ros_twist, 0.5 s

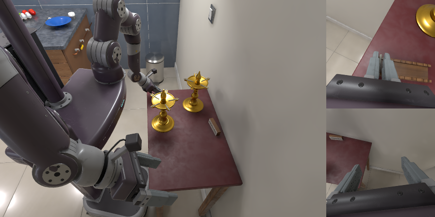R 365 -215 381, 74 24 -63, 51 -81 28, 94. L 210 462 34, 54 36 -76, 55 -84 -1, 13. Base. Camera 394 -364 795, -12 66 -74, 98 19 1

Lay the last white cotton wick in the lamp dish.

right_twist: {linear: {x: 0.000, y: 0.000, z: 0.000}, angular: {x: 0.00, y: 0.00, z: 0.00}}
right_gripper: {position: 0.094}
left_twist: {linear: {x: 0.001, y: 0.000, z: 0.034}, angular: {x: -0.02, y: 0.01, z: 0.00}}
left_gripper: {position: 0.000}
cmd_vel: {linear: {x: 0.000, y: 0.000}, angular: {z: 0.000}}
